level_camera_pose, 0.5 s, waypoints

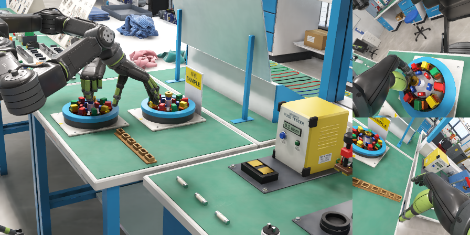R -105 541 1441, 0 100 1, 93 -1 36, 96, tips 15 -12 123, 21 106 124, 4 106 125, -13 107 122, -28 104 102. L -283 636 1724, 0 100 0, 24 1 97, 0, tips 5 -55 115, 17 -57 124, 4 -59 124, -10 -43 56, -22 -41 51. Base. Camera 733, 1 38 93, 100 -3 0
R474635610500600501593499536096t500500500i500500500m500500500r500500500l500500500 L429659681500600500524501597000t500500500i500500500m500500500r500500500l500500500 B500500500

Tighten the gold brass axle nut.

R474635610500600501593500536096 L430659683500600500523500597000t507519508i506498500m501498499r500502506l501502505
